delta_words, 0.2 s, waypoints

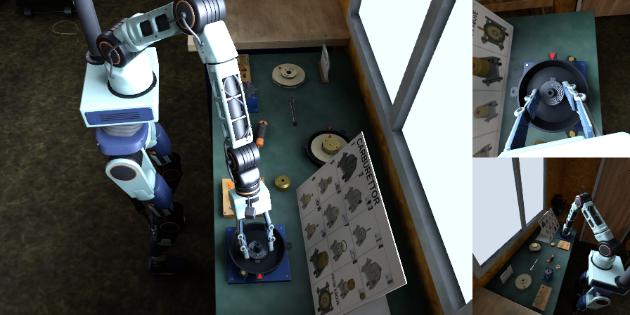R 47 1114 571, 14 90 -41, -95 1 -31, 57. Camera 1160, -1 78 62, 100 1 0

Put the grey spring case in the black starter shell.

R down 3 near 1 tipaway 0 open 11
